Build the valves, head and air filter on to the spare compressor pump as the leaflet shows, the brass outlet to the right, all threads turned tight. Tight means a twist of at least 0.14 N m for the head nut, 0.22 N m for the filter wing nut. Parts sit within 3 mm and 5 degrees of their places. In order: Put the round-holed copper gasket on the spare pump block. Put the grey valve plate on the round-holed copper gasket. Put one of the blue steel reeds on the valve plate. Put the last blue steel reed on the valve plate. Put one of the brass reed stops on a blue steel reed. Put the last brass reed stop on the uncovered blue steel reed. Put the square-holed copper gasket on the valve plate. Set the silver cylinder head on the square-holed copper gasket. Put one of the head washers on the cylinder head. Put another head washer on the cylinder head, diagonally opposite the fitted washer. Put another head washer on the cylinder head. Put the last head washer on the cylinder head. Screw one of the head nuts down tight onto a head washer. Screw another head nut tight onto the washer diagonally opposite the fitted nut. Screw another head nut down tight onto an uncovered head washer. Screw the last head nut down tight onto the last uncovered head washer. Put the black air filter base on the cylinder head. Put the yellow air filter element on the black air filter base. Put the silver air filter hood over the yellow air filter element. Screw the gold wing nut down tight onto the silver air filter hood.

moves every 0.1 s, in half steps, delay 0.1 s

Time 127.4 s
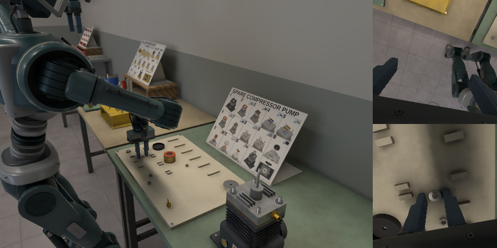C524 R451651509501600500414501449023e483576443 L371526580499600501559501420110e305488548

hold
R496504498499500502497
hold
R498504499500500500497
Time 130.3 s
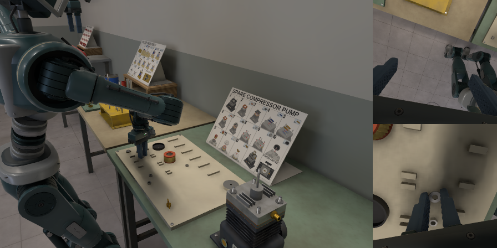C524 R451651509500600501440501420018e484573444 L371526580499600501559501420110e305488548

R499502497
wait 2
R502482496
R507460490
R528448469500504500500
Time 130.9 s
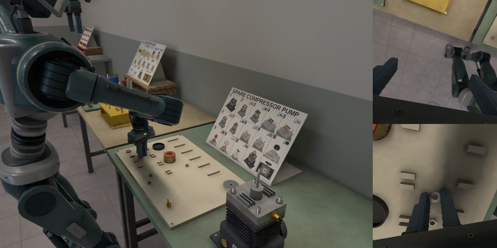C524 R450650509500600500439500421017e484573444 L371526580499600501559501420110e305488548

R549450442500506500500
R563456425499508502500
R566460417499508502500e526454405
R567464416500508500500
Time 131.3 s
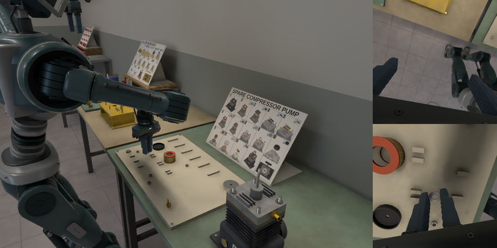C524 R459640498500600501437501423017e490566431 L371526580499600501559501420110e305488548

R567462416500508500500
R566462417500508500500
R568462418498508499500
R569464417498508499500
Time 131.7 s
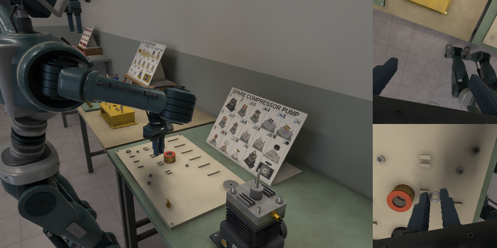C524 R474632481500600501432501427017e492557410 L371526580499600501559501420110e305488548

R568464418500508500500
R566464417499508502500
R569464417499508502500
R568462418500510500500
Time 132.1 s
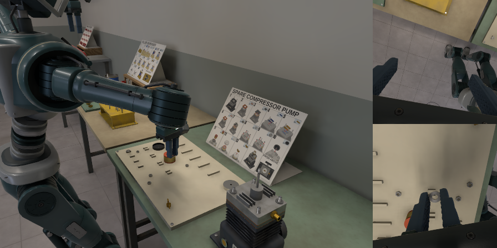C524 R488624464500600501428501430017e487551390 L371526580499600501559501420110e305488548

R569462417498510499500
R568464418498508499500
R568464418500508500500
R569464417500508500500
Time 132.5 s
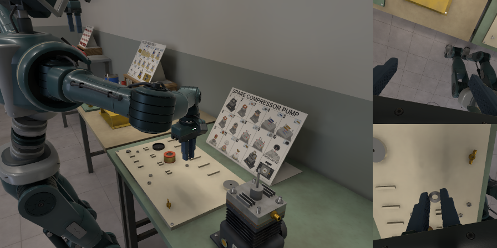C524 R503616447500600501424501435017e480546376 L371526580499600501559501420110e305488548

R569462417500508500500
R568464418498508499500
R568464418499508497500
R571464418501508498500
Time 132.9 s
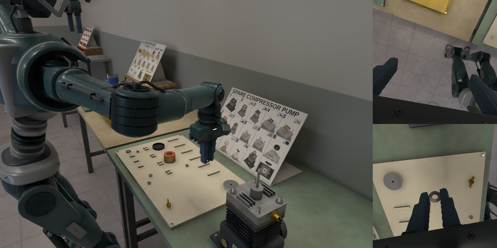C524 R517608429500600501420501440017e473544368 L371526580499600501559501420110e305488548

R569462417500508500500
R569462417500508500500
R568464418498508499500
R566474422498508499500
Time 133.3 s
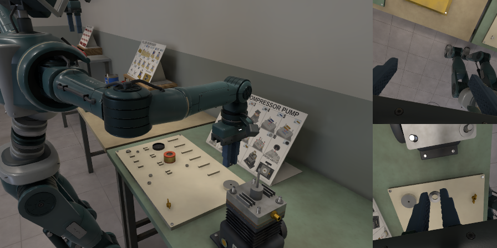C524 R532600412500600501417501444017e471543365 L371526580499600501559501420110e305488548

R559486432498508499500
R537510456
R515526481
R503524495
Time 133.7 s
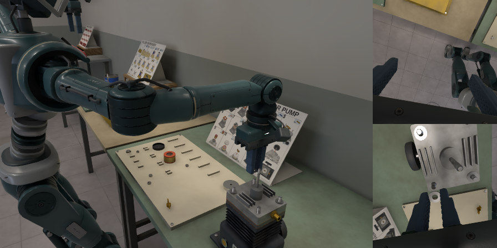C524 R543597399500600501414501449017e473543368 L371526580499600501559501420110e305488548

hold
hold
hold
R499506502
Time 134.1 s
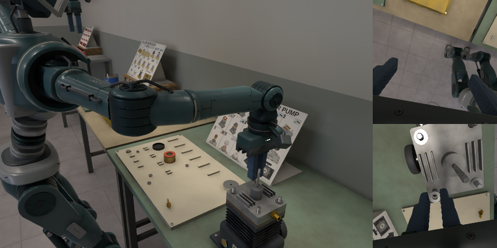C524 R544601398501600500414501449017e473544368 L371526580499600501559501420110e305488548

R500512504498500499500
R498516504
R499514502
R500514500
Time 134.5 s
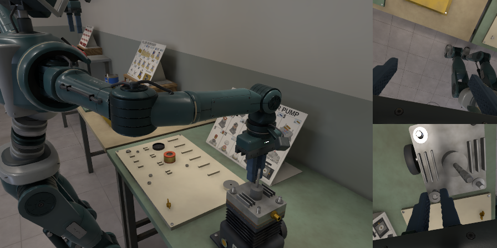C524 R543602398501600500414501449017e474544368 L371526580499600501559501420110e305488548

R499514502
R499514502
R499512502
R499510502
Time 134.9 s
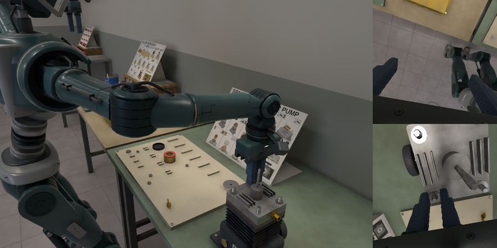C524 R543605398501600500414501449017e474544368 L371526580499600501559501420110e305488548

hold
hold
R499502502500500500509
hold
